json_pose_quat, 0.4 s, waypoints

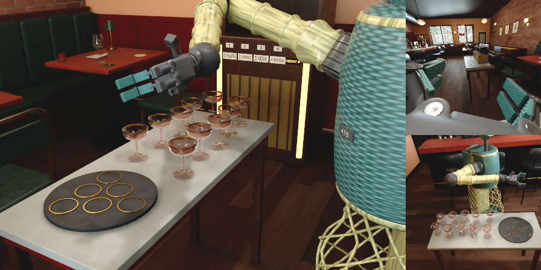R 667 -59 402, 76 65 -7, 59 -73 -34, 112. Base. Camera 690 760 621, -18 -91 -38, -98 20 -2
{"arm": {"position": [0.667, -0.059, 0.402], "rotation": [0.342, -0.719, -0.130, -0.590], "gripper": 0.112}, "base": [0.000, 0.000, 0.000]}

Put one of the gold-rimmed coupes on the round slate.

{"arm": {"rotation": [0.342, -0.720, -0.130, -0.590]}, "base": [0.000, 0.000, -0.185]}
